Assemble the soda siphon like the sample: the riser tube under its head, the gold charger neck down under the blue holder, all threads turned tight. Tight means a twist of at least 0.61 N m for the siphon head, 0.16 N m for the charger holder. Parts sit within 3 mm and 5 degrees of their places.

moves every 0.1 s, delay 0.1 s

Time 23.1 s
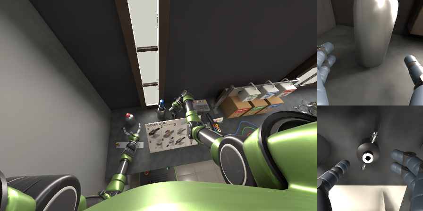C557 R542726377501600500597499526069t500456645i512542646m488542646e555646298 L441730338467522592594500534119t500569646i512432647m488433647e444658218

hold
hold
hold
hold
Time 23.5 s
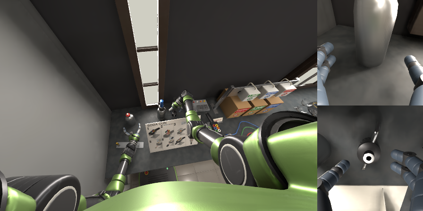C557 R542727377500600500597500526069t500456645i512542646m488542646e555645299 L441730339467522592594500534119t500569646i512432647m488433647e444658219

hold
R500498499 L501499500
hold
hold
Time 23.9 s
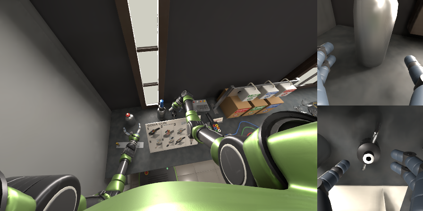C557 R542726377500600500597500526069t500456645i512542646m488542646e555645299 L441730339467522592594500534119t500569646i512432647m488433647e444658219

hold
R497510500
R496521501
R496529501
R497528500t500504500i500496500m500496500
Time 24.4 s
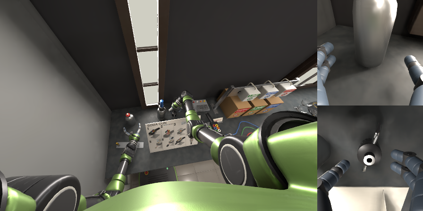C557 R542729377500600500597500526069t500456645i512542646m488542646e555644300 L441730339467522592594500534119t500569646i512432647m488433647e444658219

R499521499t500512500i500488500m500488500
R499513498t500512500i500488500m500488500
R500506499t500512500i500488500m500488500
Rt500507499i500495499m500495499
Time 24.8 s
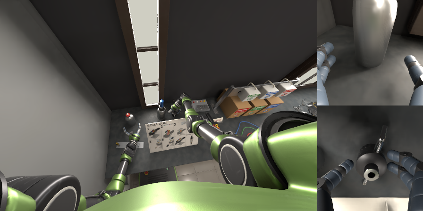C557 R541737377500600500597500526052t500465645i512534646m488534646e555641305 L441730339467522592594500534119t500569646i512432647m488433647e444658219

Rt500516495i500488497m500488497
Rt500524491i500482495m500482495
Rt500522492
Rt500521493i500481495m500481495
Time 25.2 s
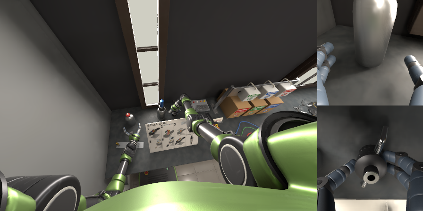C557 R541738377500600500597500526040t500472644i512529646m488529646e555640306 L441730339467522592594500534119t500569646i512432647m488433647e444658219

Rt500520494
Ri500482496
Rt500519495i500483496m500482496
Rm500483496
R500498498
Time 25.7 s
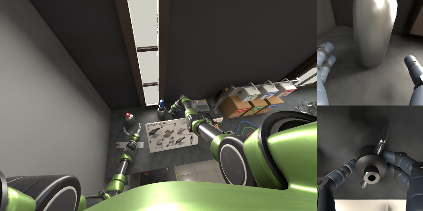C557 R541738377500600500597500526039t500472644i512528646m488529646e555640306 L441730339467522592594500534119t500569646i512432647m488433647e444658219

Rt500518494i500485496m500485496
Rt500517495i500486497
Ri500487497m500486497
Rt500516496
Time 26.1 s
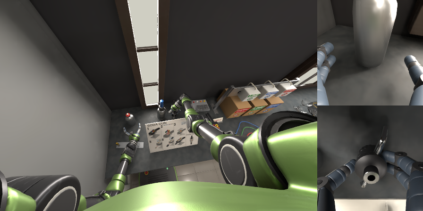C557 R541738377500600500597500526040t500472644i512528646m488529646e555640306 L441730339467522592594500534119t500569646i512432647m488433647e444658219

hold
hold
R499491498t500523492i500481494m500480494 L497502509t500495500i500505500m500504500
R499482498t500527490i500478493m500477493 L494505520
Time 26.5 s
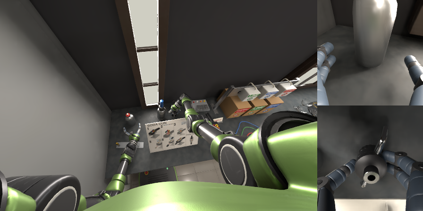C557 R541738377500600500597500526040t500472645i512528646m488529646e555640306 L441730339467522592594500534119t500569646i512432647m488433647e444658219

R500471498t500528489i500477493m500476493 L489506533500500499500i500505500
R500462499501500501500 L486506539t500497500
R501453499505500503500i500477493 L484504543t500490501i500507501m500507501
R501446497510500505500 L484502543t500495500i500504500m500505500
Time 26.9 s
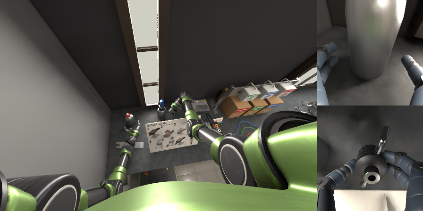C557 R541728377500600501597500526039t500472644i512528646m488529646e555644300 L438732349467522592594500534108t500563646i512438647m488437647e444659229

R502440496516500507500 L486501537t500489500i500511500m500510500
R502436495519499507500 L489500530t500490499i500510499m500509499
R502432495519498507500 L493500518t500490499i500511499m500510499
R501430494518497506500 Lt500489500i500512500m500510500
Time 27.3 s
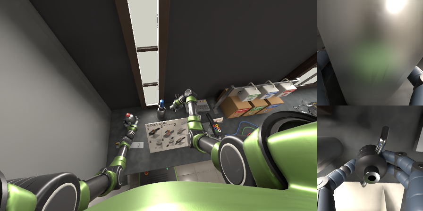C557 R541709377493598518596502527039t500472644i512528646m488529646e555651287 L433733361467522592594500534085t500551646i512449647m488448647e442658243

R497430492516497505500 Lt500488500i500513500m500512500
R491432489514496503500 Lt500488500i500513500m500512500
R482435484512496502500 Lt500489500i500511500m500512500
R473439479510495501500 Lt500495500i500505500m500505500
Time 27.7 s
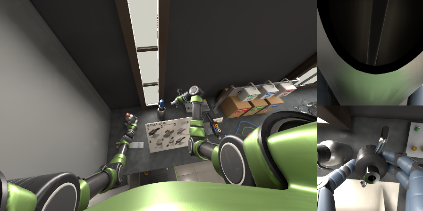C557 R540687375487593535595502531039t500472644i512528646m488529646e556655278 L433733363467523592594500534058t500537646i512463646m488461647e442658247

R465446473508494500500 L500498499t500495500i500505500m500505500
R458453469506494499500 Lt500501500i500505500m500505500
R451461467504493498500 L499497499m500505500
R446468467502493497500 Li500499500m500505500
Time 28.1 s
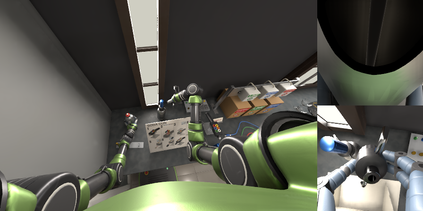C557 R529669367485589542593498536039t500472644i512528646m488529646e553656272 L433733363467523592594500534049t500534646i512469646m488467647e442658246

R442476469500493496500 Lm500505500
R438484473498492496500 L500499499m500505500
R435492477497492495500 L501501499t500499500i500501500m500501500
R433497481496491495500 L501503499t500487497i500510498m500508498
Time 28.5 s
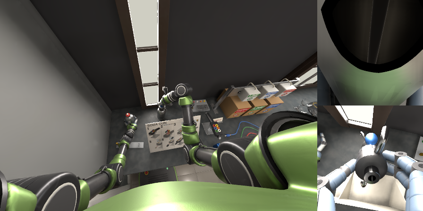C557 R509662358486590541590494544039t500472644i512528646m488529646e549657271 L433732363467523592594500534049t500536646i512468646m488471647e442658246

R432503486495492494500 Lt500476493i500518496m500517495
R431508489493492495500 L500503499t500470489i500523493m500523492
R431513493492492495500 Li500517495m500523492
R431517496492491495500t500527490m500475492 Lt500472490i500517496m500525492
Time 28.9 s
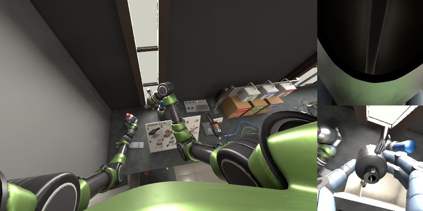C557 R487663354489593534585491552039t500472644i512528646m488529646e541655276 L433733364467522592594500534037t500530644i512477644m488474645e442658247

R432519498491491494500 Lt500473491i500516497
R433521499490490493500 Lm500524493
R435522500488489493500
R438523501486488492500
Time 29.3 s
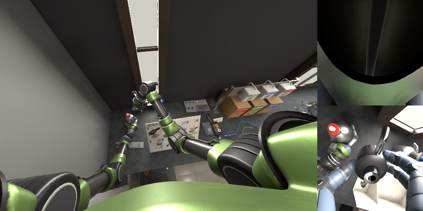C557 R465670353493597523578491562039t500472644i512528646m488529646e529649285 L433733364467522592594500534037t500529643i512477644m488474645e442658248

R445522501484488492500
R453521501484488492500
R465520500488491494500
R475519499493494497500
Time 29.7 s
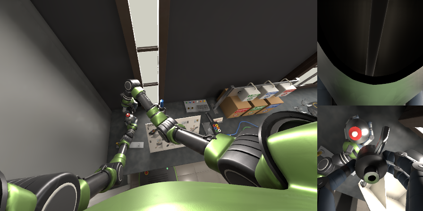C557 R447678353501600505568496573039t500472644i512528646m488529646e515637296 L433733364467522592594499534037t500529643i512477644m488474645e442658247

R485514498
R493507499499499500500
hold
L500502498
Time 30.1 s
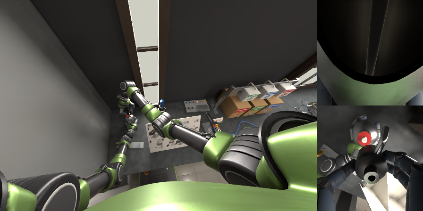C557 R442683353503600501565498576039t500472644i512528646m488529646e509631301 L433733364467522592594499534037t500529643i512477644m488474645e442658247

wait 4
R502500500
hold
hold
hold
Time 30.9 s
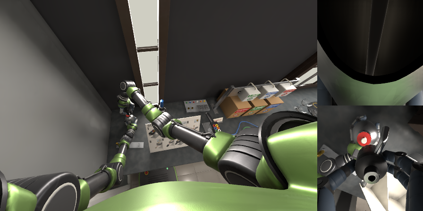C557 R442683353503600501565498576039t500472644i512528646m488529646e509630301 L433733363467522592594499534037t500529644i512477644m488474645e442658247

R492507502
R484514504
R480518504501500500500
R484518503
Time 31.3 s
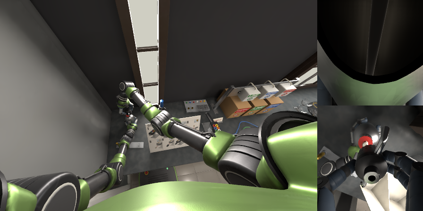C557 R439686354503600500566498575039t500472644i512528646m488529646e507628302 L433733364467522592594499534037t500529644i512477644m488474645e442658247

R490516501
R496514501
R500514500
R501514500
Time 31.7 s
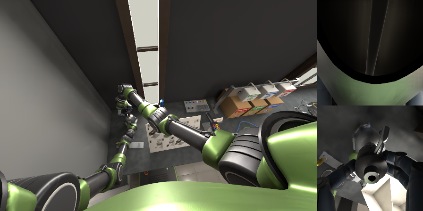C557 R435691355503600501565497576039t500472644i512528646m488529646e503624304 L433733364467522592594499533037t500529644i512477644m488474645e442658247

R502514499
R501513499
R501509499
hold
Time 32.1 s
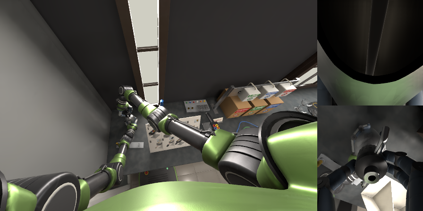C557 R435696355503600501565497576039t500472644i512528646m488529646e503622305 L433733363468522592594499533037t500529644i512477644m488474645e442658247

hold
hold
R502500499499506502500t500524492i500478493m500477492
R502500498498513503500t500521494i500481495m500480494
R502500499499528503500t500518495i500483495m500482494
